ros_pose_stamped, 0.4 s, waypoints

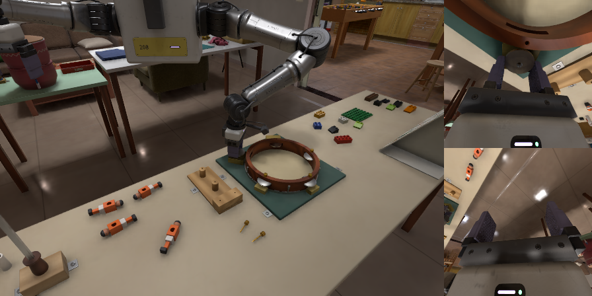R 512 -258 392, 0 0 -100, 0 -100 0, 94. L 363 294 55, 0 0 -100, 95 -32 0, 47. Base. Camera 1088 254 574, -82 -1 -58, -1 100 0
right_pose: {position: {x: 0.5125, y: -0.2584, z: 0.3917}, orientation: {x: 1.000, y: 0.000, z: 0.000, w: 0.000}}
right_gripper: {position: 0.0940}
left_pose: {position: {x: 0.3631, y: 0.2937, z: 0.0547}, orientation: {x: 0.812, y: 0.584, z: 0.000, w: 0.000}}
left_gripper: {position: 0.0465}
base: {forward: 0.0000, left: 0.0000, turn_left: 0.000}

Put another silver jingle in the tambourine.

right_pose: {position: {x: 0.5125, y: -0.2584, z: 0.3918}, orientation: {x: 1.000, y: 0.000, z: 0.000, w: 0.000}}
left_pose: {position: {x: 0.3683, y: 0.3076, z: 0.0489}, orientation: {x: 0.816, y: 0.579, z: -0.002, w: 0.001}}
left_gripper: {position: 0.0366}
base: {forward: 0.0000, left: -0.0001, turn_left: 0.000}
